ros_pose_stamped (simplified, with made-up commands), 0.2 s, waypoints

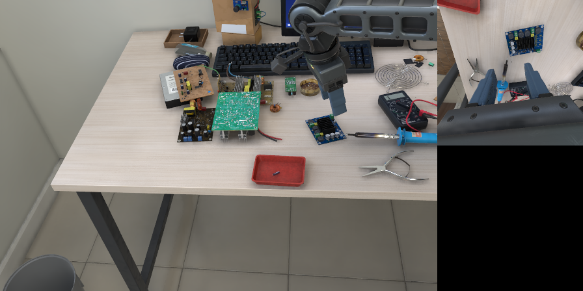R 435 -570 122, -21 -7 -98, 33 -94 0, 50. Camera 494 197 725, 19 -71 -68, -98 -14 -13
pose: {position: {x: 0.4352, y: -0.5696, z: 0.1217}, orientation: {x: 0.979, y: 0.169, z: -0.110, w: 0.017}}
gripper: {position: 0.0503}

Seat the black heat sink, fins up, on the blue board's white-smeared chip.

pose: {position: {x: 0.4348, y: -0.5681, z: 0.1244}, orientation: {x: 0.979, y: 0.169, z: -0.110, w: 0.016}}
